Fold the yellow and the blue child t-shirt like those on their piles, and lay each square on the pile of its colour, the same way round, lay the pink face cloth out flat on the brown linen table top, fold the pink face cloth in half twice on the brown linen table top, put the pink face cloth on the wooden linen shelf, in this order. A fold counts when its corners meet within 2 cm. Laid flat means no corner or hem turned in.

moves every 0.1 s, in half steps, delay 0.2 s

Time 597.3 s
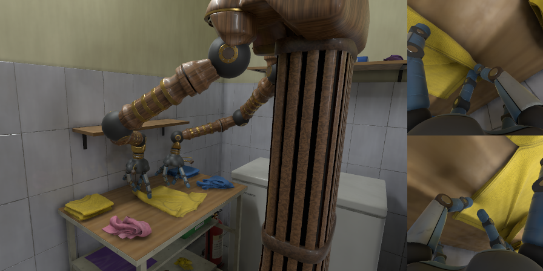C511 R450640600488599488437483424020t500480679i645500659m500520679r357500660e558539621 L411636566492599510434502425000t500510682i616500677m500494682r371500671e426534460

R445510511501496507500r497500497
R461510508499496506500r496500496
R474508505499498506500r499500499e472498487
R487508503
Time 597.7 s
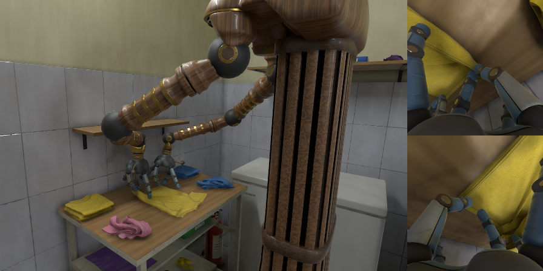C511 R437643603485598486440480423020t500480679i645500659m500520679r355500658e547539616 L411636566492599510434502425000t500510682i616500677m500494682r371500671e426534460

R496506501501500504500
R502506499
R503506500
R502506499500500500500
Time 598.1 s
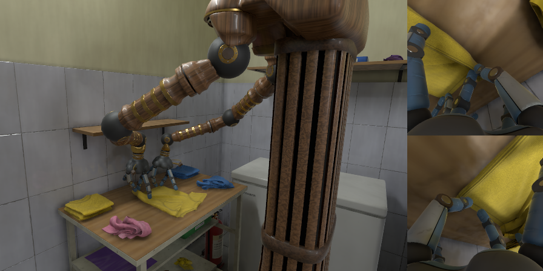C511 R435645603483597486440478423020t500480679i645500659m500520679r354500657e546540616 L411636566492599510433502425000t500510682i616500677m500494682r371500671e426534459

R500504497
R502504499
R502504499
hold
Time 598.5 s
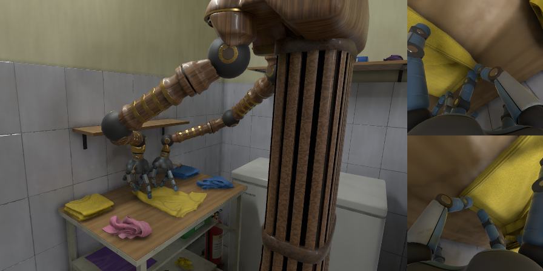C511 R435646603483597486440478423020t500480678i645500659m500520679r354500658e545540615 L411636566492599510434502425000t500510682i616500677m500494682r371500671e426534460

Rt500500501
R502500499
hold
Rt500498501
R504500499
R506500501
R507500502
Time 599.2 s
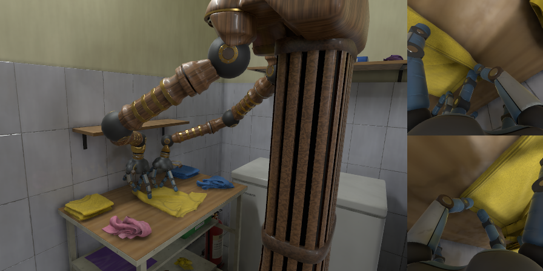C511 R435647603483597486440478423019t500482678i645500659m500520679r354500658e545540615 L411636566492599510433502425000t500510682i616500677m500494682r371500671e426534460

R508498504t500497502
R509500505t500496502
R509500505
R509500505t500496502
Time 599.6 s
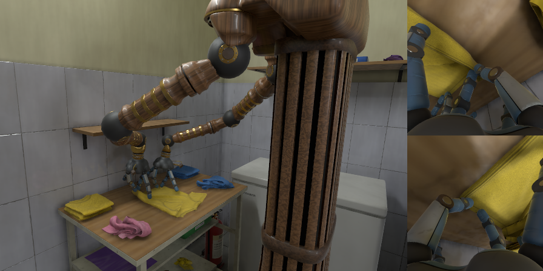C511 R436647605483597486440478423018t500482678i645500659m500520679r354500658e547541615 L411636566492599510434502425000t500510682i616500677m500494682r371500671e426534460

R509500505t500496502
R509500505
R511500504t500495502
R511500504
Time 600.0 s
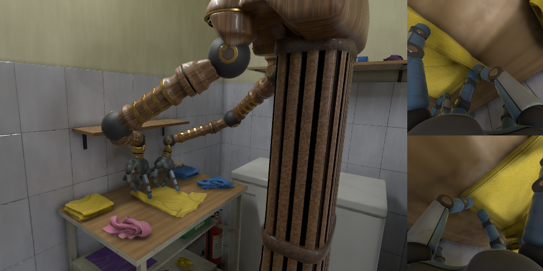C511 R438647606483597486440478423019t500481679i645500659m500520679r354500658e548541616 L411636566492599510434502425000t500510682i616500677m500494682r371500671e426534460

R509500505
R508502504
R510502503
R510500503t500495502
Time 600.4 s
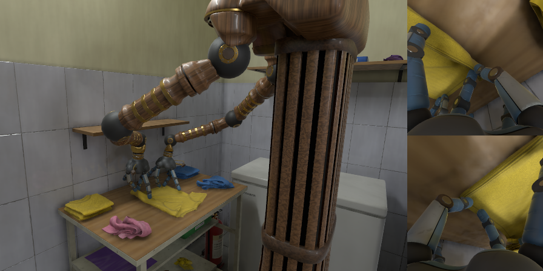C511 R439646607482597486440478423020t500481679i645500659m500520679r354500658e550541617 L411636566492599510433502425000t500510682i616500677m500494682r371500671e426534460

R507500502
R504502502
hold
hold
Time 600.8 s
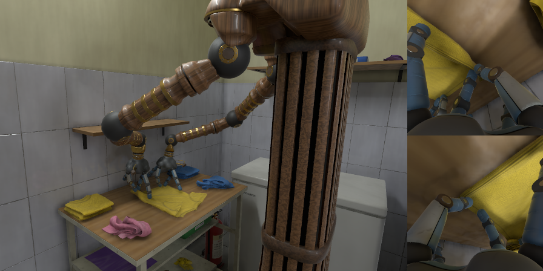C511 R440646608483597486440478423020t500480679i645500659m500520679r354500658e551541617 L411636566492599510433502425000t500510682i616500677m500494682r371500671e426534460

R504496499t500492502m500503500
R504492499t500485502m500509500
R506488501t500479501m500513500
R507486499t500482500e495490504 L503496500
R507486499t500488499e497488505
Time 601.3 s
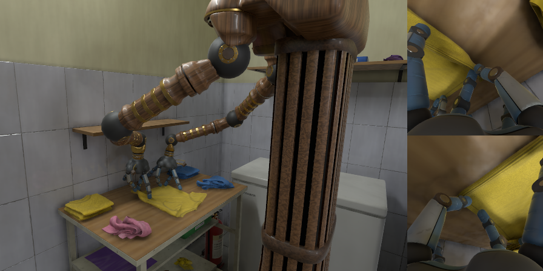C511 R441646608483597486440478423033t500471680i645500659m500524679r354500658e552541618 L411636566492599510433502425000t500510682i616500677m500494682r371500671e426534460

R511484501t500502499 L503498500
R520484502502500496500t500508499 L503500500498500501500
R527484502503502495500 L504498502
R539484497503502495500t500505500 L505498503498500501500
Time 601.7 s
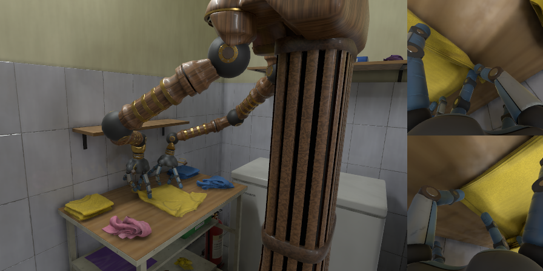C511 R443643609483598486440479423054t500459679i645500659m500533679r354500658e554539620 L411636566492599510434502425000t500510682i616500677m500494682r371500671e426534461

R553484496502502493500 L505496503
R562484492502504493500 L508496504498500501500
R570486488504504492500 L509496505
R572488481504502492500e541494516 L508498507500500503500
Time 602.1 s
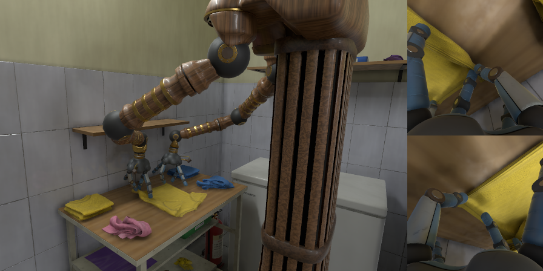C511 R452639609487599489438483424047t500466679i645500659m500533679r354500658e563538624 L412636568491599508434500425000t500510682i616500677m500494682r371500671e427534462

R569492474504502492500e538494513 L506498508498500501500
R565496463504504492500e532502505 L509498508496500501500
R562498456504504492500e528506500 L509500508494500502500
R564502449504504492500e526508497 L511502511494500502500
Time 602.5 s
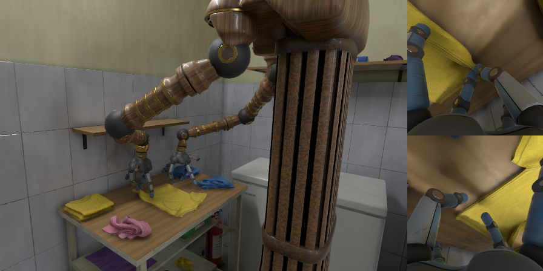C511 R468637605491599493435489425047t500466679i645500659m500533679r354500658e574538627 L414636569490599507433498425000t500510682i616500677m500494682r371500671e427533466

R568506444505504491500e528510496 L511504511494500502500
R569506443507504492500e526514495 L511508511494500502500
R563506445505504493500e522514493 L513510510494500502500
R552508453502506493500e515512493 L512508508494500502500
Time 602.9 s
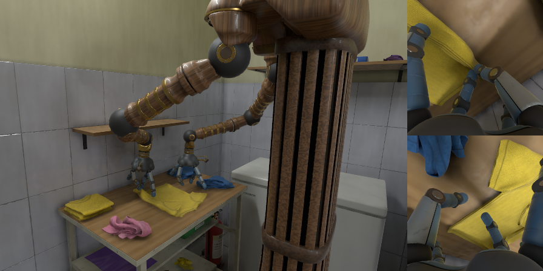C511 R483638594496600497432495427047t500466679i645500659m500533679r354500658e582540626 L416637572489599502434494426000t500510682i616500677m500494682r371500671e430533473

R543508461502504493500 L509508508494500502500
R535508467502502496500 L506510508494498502500
R530506471502502499500 L508510507494498502500
R524506476502502499500 L508510504493500501500
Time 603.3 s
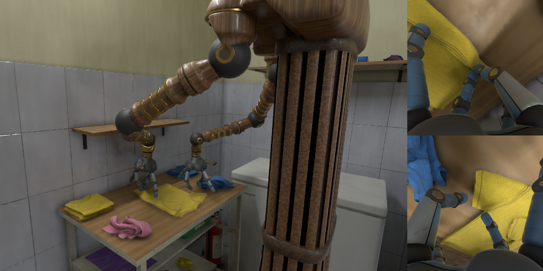C511 R494640585500600500430499429047t500466679i645500659m500533679r354500658e587543625 L418639575488599497434489426000t500510682i616500677m500494682r371500671e433533480

R520506477499502498500 L508508504493500501500
R516506482499502498500 L505508503494500502500
R515506483500502500500 L504510502496500501500
R509506485500502500500 L504510502496500501500
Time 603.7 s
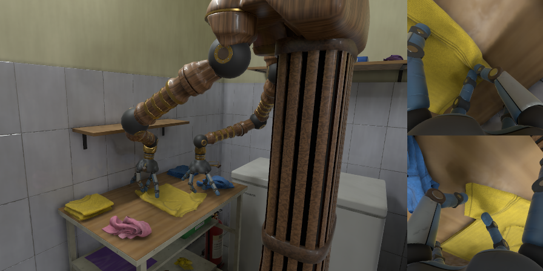C511 R499642580500600500428500430047t500466679i645500659m500533679r354500658e590544624 L420642576487599491434485426000t500510682i616500677m500494682r371500671e436533486

R506504488 L503508500496500501500
hold
hold
hold
